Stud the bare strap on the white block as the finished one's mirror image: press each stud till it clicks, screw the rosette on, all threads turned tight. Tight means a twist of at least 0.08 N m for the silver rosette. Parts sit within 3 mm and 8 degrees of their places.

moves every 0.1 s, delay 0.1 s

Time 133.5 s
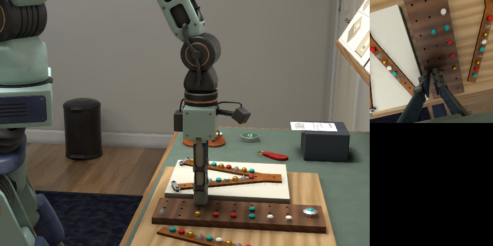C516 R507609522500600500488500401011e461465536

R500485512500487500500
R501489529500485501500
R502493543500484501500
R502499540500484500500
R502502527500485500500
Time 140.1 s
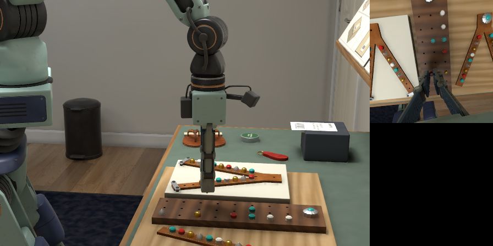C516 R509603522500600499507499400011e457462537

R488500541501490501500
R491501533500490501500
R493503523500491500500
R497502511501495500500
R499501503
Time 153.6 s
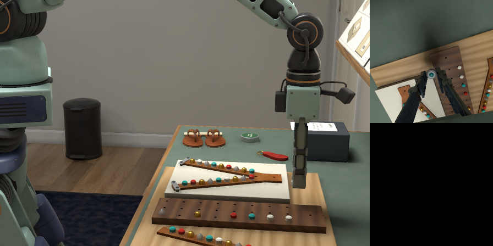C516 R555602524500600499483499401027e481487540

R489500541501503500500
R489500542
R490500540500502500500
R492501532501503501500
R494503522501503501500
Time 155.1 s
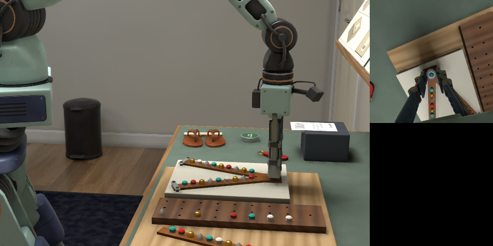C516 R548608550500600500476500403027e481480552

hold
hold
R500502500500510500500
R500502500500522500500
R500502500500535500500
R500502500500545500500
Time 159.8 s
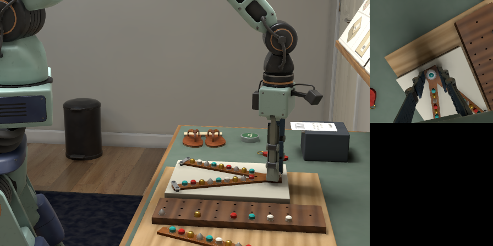C516 R548608550500600500485500401038e481480553

R499500500499447501500
R500501500499448501500
R501501500500448500500
R500500500500448500500
R499500500500448500500e496507480
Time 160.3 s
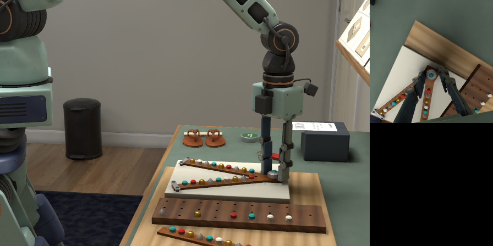C516 R548608550500600500575500434038e480482544

R500500500500447500500
R500500499499447500500
R500500500499447500500
R500501501500448501500
R500501500500448501500
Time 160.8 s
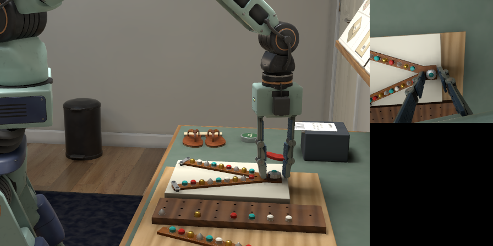C516 R548608550500600500596500527038e478487534

R500500500500448500500
R500500500500452500500
R500500500499462500500
R500500500499475500500e498506491
R500500501500488500500
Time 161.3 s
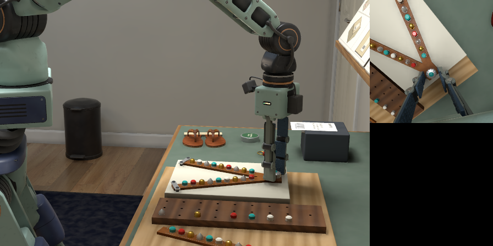C516 R548608550500600499550501587038e477491528

hold
R500500500
R499500500500500500462
hold
hold
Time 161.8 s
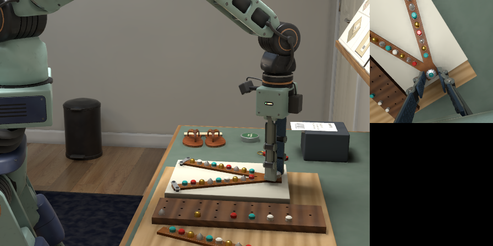C516 R548608550500600500547500588027e477491527

hold
hold
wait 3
R501500500500511500500
R501500500500524500500
R500500500501537500500
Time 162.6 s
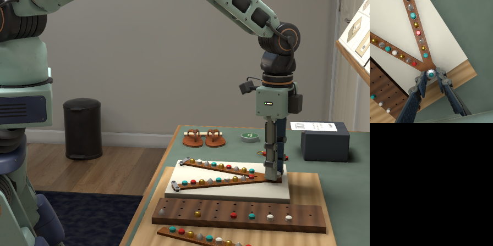C516 R548608550500600500557500582026e477490529

R500500500501547499500
R500500500500551499500
R501500500500552500500
R501500500500552500500
R501500500500552499500
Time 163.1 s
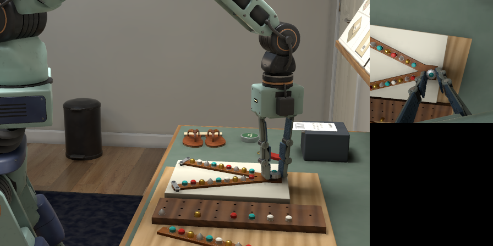C516 R548608550500600500600500507026e479485537

R501500500500551499500
R501500500500552499500
R501500500500552499500
R501500500500552499500e502495514
R501500500500552499500
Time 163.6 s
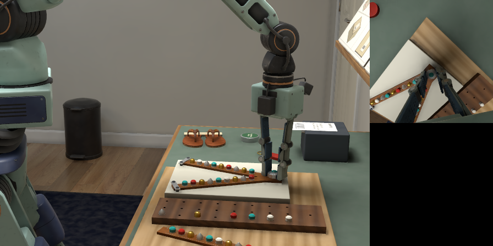C516 R548608550500600500562500422026e480482545

R501500500500553499500
R501499500500552499500
R501499500500552499500
R501499500500552499500
R501499500500551499500
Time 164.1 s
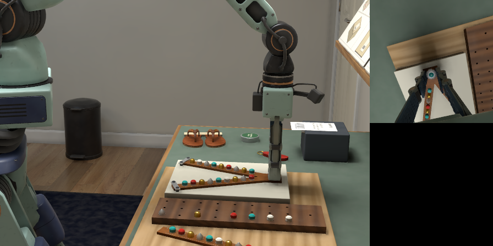C516 R548609550500600500469500405026e482480555

R501499500500552499500
R501499500501552499500
R501499500501553499500
R501499500500552499500
R501499500500551499500
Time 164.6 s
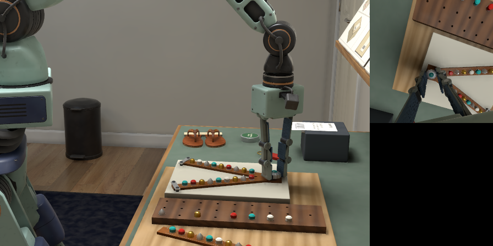C516 R548609550499600500404500474026e483480565

R500499500500552499500e501500515
R500499500500552499500
R500499500500551499500
R500499500500552499500
R501499500500550500500
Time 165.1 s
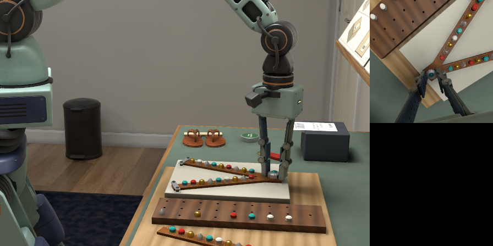C516 R548609550500600500424500565026e484482574

R501499500500542500500
R500499500499529499500
R500499500499516499500
R501499500500505500500
hold
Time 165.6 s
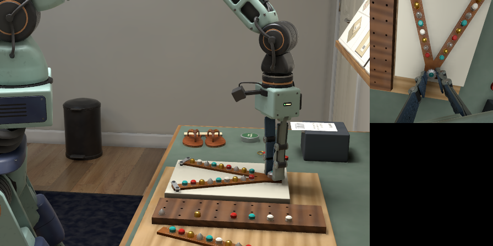C516 R548609550500600500471500596026e485483578

hold
R500500500500500500500
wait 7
R500500500500500500511
hold
hold
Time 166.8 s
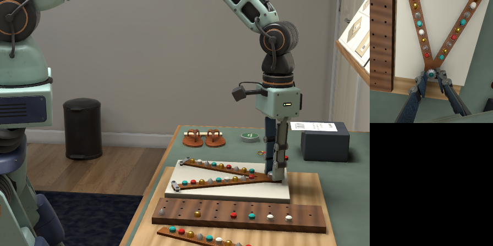C516 R548609550500600500471500596033e485483578

hold
hold
R500500500500493500500
R500499500500482500500
R500499500500469500500
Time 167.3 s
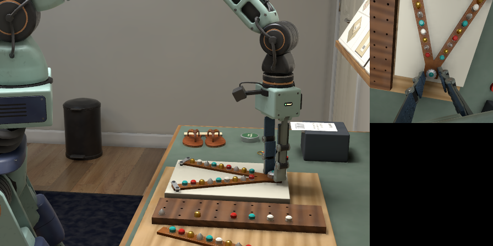C516 R548608550500600500460500592037e485483577

R500500500499457500500
R500500500499450500500
R500500500500448500500
R500500499500448500500
R500500500500448501500
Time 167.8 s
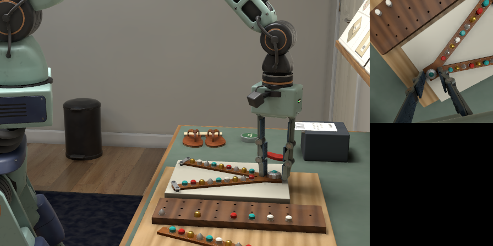C516 R548609550500600500403500525037e484481569

R500499501500448501500
R501499500500449500500
R500500500500448500500
R500500500499448500500
R500500500499448500500
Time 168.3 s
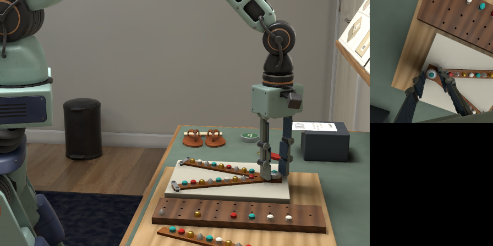C516 R548608550500600500425500434038e482480560

R500500500500447501500e497501479
R500501499500449501500
R500501499500449500500
R500500501500448500500
R500500501499448500500
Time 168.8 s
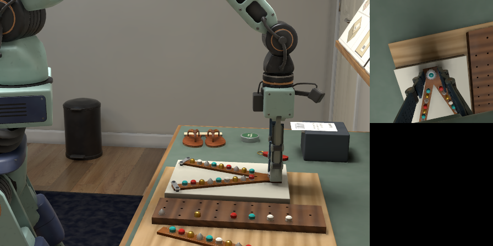C516 R548608550500600500514500401037e481481550

R500500500499448500500
R499500500500448501500
R500500499500448501500
R500500500500449500500e497507481
R500500501500448500500
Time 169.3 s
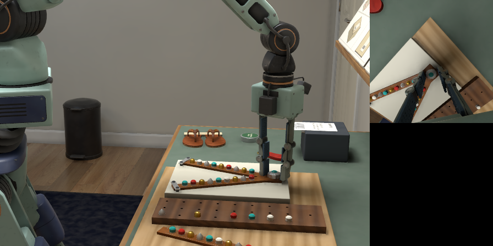C516 R548608550500600500590500456038e479483541

R499501500499448500500
R500501500499448500500
R500500500500447500500
R500500499500448501500
R500500500499449500500e497510484
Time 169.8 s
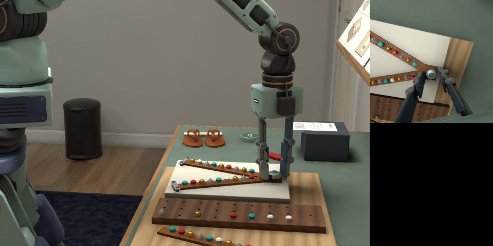C516 R548608550500600500586500551038e478487533

R500500501500455500500
R500500500500465500500
R500500500500479500500
R500501501500492500500
hold
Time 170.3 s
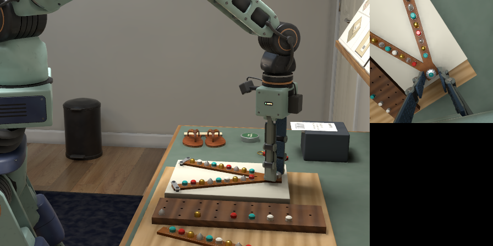C516 R548608550500600500547500588038e477491528

R500500499500500500462
hold
hold
hold
hold
